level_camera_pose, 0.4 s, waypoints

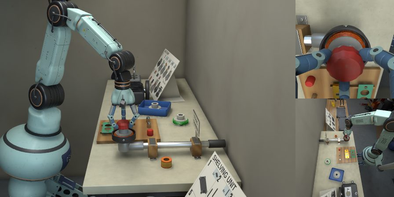R -100 534 1255, 0 100 0, -90 0 44, 46, tips 0 -30 145, 27 16 146, -28 15 146. Base. Camera 673, 0 32 95, 100 1 0
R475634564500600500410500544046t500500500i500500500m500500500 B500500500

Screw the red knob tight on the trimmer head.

R475634564500600500408500540047t500498500i502501500m498501500
